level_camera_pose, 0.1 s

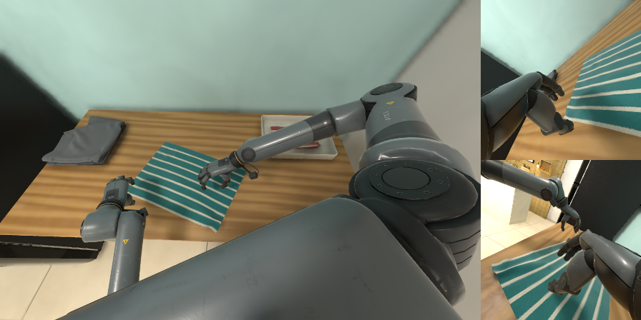R -105 590 250, -28 92 -28, -95 -31 -6, 56, tips 17 10 124, 27 83 125, 6 83 124, -16 83 121. L -428 596 224, -26 93 24, 31 32 -90, 56, tips 17 -11 124, 27 -83 125, 6 -83 124, -16 -83 121. Base. Head -22 58. Camera 1487, 0 85 53, 100 0 0
R474648312472592472405469494056t500500500i500500500m500500500r500500500 L393649306474593524531532410056t500500500i500500500m500500500r500500500 B500500500 E500500

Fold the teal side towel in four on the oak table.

R471647318473594477404472499057 L397649305475595518541527413056 E501500
